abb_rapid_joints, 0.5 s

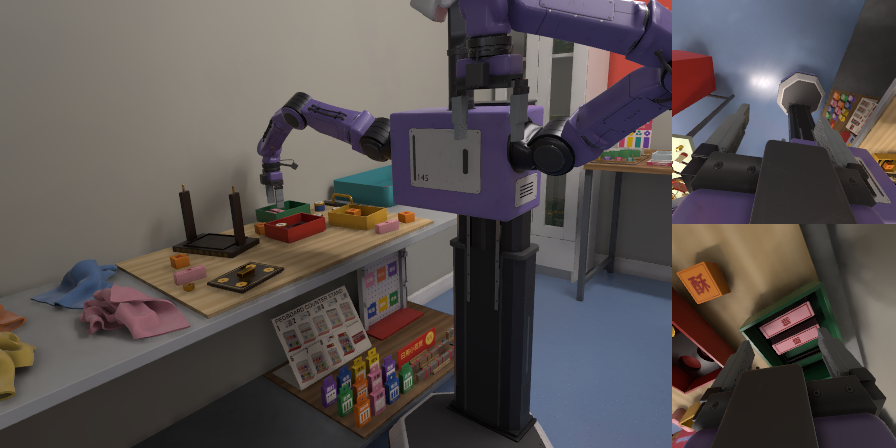R joints 145 62 -88 61 58 -73 -71, 51 -812 91, 0 0 -100, -31 -95 0, 93. L joints 159 59 62 115 4 -135 104, 350 240 409, 0 0 -100, 0 -100 0, 94. Torso joints 732. Base. Camera 1107 664 510, -65 -71 -28, -72 69 -8
T_ROB_R: MoveAbsJ [145.4,62.3,-87.9,61.2,58.1,-72.6,-70.9], vmax, fine, tool0;
T_ROB_R: g_MoveTo 92.9;
T_ROB_L: MoveAbsJ [159.0,58.7,61.6,114.6,4.1,-135.2,104.0], vmax, fine, tool0;
T_ROB_L: g_MoveTo 94.0;
Set_torso [732.4];
Set_base [0.0,0.0,0.0];

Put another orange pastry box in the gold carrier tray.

T_ROB_R: MoveAbsJ [136.4,52.1,-80.3,72.4,61.6,-69.5,-31.6], vmax, fine, tool0;
T_ROB_R: g_MoveTo 65.9;
T_ROB_L: MoveAbsJ [159.0,58.7,61.6,114.6,4.0,-135.1,103.9], vmax, fine, tool0;
